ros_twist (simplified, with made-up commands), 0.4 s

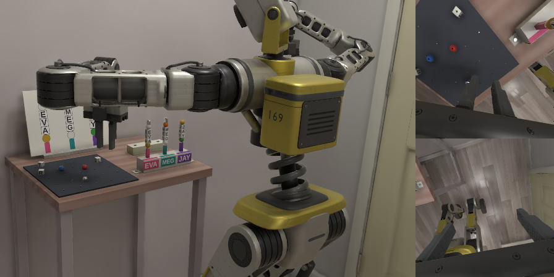R 278 -275 271, 0 0 -100, 0 -100 0, 110. L 365 294 98, 0 -1 -100, -80 -60 0, 25. Base. Camera -796 860 501, 75 -60 -28, -61 -79 6

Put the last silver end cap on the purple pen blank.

right_twist: {linear: {x: 0.000, y: 0.000, z: 0.000}, angular: {x: 0.00, y: 0.00, z: 0.00}}
right_gripper: {position: 0.110}
left_twist: {linear: {x: -0.004, y: 0.110, z: -0.088}, angular: {x: 0.01, y: 0.01, z: 1.92}}
left_gripper: {position: 0.025}
cmd_vel: {linear: {x: 0.000, y: 0.000}, angular: {z: 0.000}}
